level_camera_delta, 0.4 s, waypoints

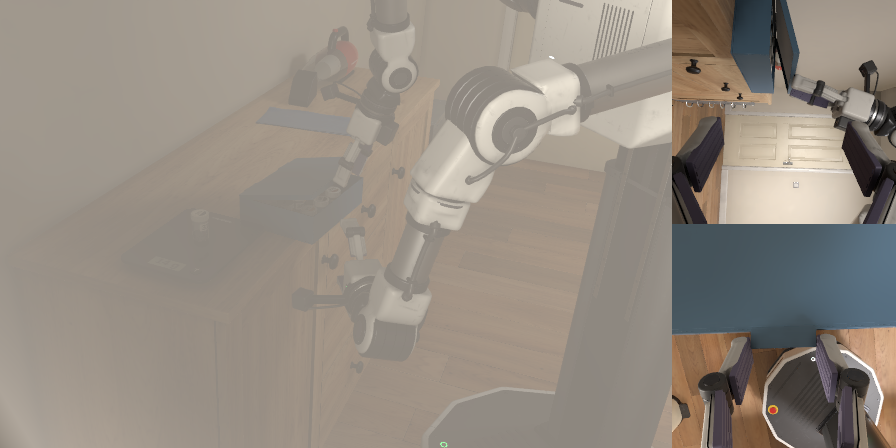R 49 538 1237, -28 95 14, 46 0 89, 50. L 43 568 998, -22 1 98, 0 -100 1, 89. Camera 647, 2 46 89, 100 -5 0

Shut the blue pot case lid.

R505531498500500499496 L500500500
